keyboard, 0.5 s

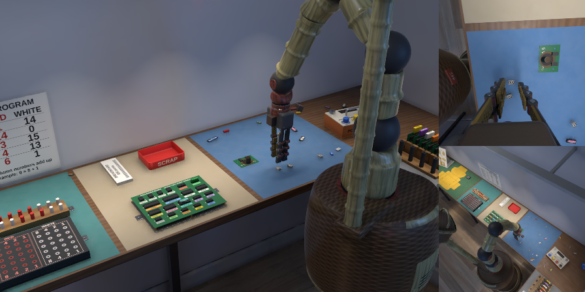R 198 921 1577, -1 100 -1, -52 0 85, 31. Base. Camera 990, -1 49 87, 100 1 0

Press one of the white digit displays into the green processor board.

> d3 f16 w1
